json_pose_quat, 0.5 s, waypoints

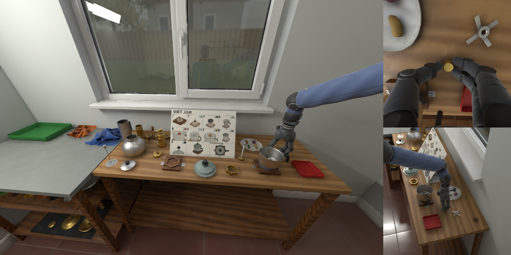R 679 -678 28, -1 0 -100, -27 -96 0, 20, tips 0 -22 176, 15 21 178, -15 21 178. Base. Camera 144 -24 577, 86 -15 -49, -17 -98 -1
{"arm": {"position": [0.679, -0.678, 0.028], "rotation": [0.002, 0.991, -0.136, -0.003], "gripper": 0.020, "thumb": [0.000, -0.022, 0.176], "index": [0.015, 0.021, 0.178], "middle": [-0.015, 0.021, 0.178]}, "base": [0.000, 0.000, 0.000]}

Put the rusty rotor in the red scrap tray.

{"arm": {"position": [0.669, -0.663, 0.141], "rotation": [0.001, 0.975, -0.223, -0.001], "gripper": 0.027, "thumb": [0.000, -0.026, 0.176], "index": [0.015, 0.024, 0.178], "middle": [-0.015, 0.025, 0.178]}}
